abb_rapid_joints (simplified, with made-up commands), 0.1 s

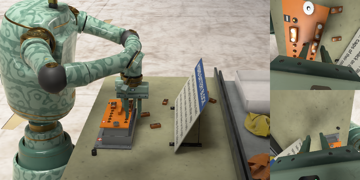R joints 94 67 -84 112 124 -111 -11, 460 -336 217, -1 0 -100, -100 -3 1, 31. L joints 81 9 -89 100 105 -110 36, 407 -27 116, 0 -1 -100, 100 0 0, 38. Torso joints 260. Base. Camera 616 -1701 875, -10 92 -38, 99 10 -2
T_ROB_R: MoveAbsJ [94.1,67.3,-83.7,112.2,124.0,-111.1,-10.7], v10, fine, tool0;
T_ROB_R: g_MoveTo 31.2;
T_ROB_L: MoveAbsJ [80.9,9.3,-89.3,100.5,105.4,-110.2,36.3], v10, fine, tool0;
T_ROB_L: g_MoveTo 38.2;
Set_torso [259.5];
Set_base [0.0,0.0,0.0];

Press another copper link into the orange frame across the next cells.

T_ROB_R: MoveAbsJ [94.1,67.2,-83.7,112.1,124.0,-111.2,-10.6], v10, fine, tool0;
T_ROB_L: MoveAbsJ [82.9,12.2,-87.4,102.6,108.9,-112.2,27.8], v150, fine, tool0;
T_ROB_L: g_MoveTo 41.7;
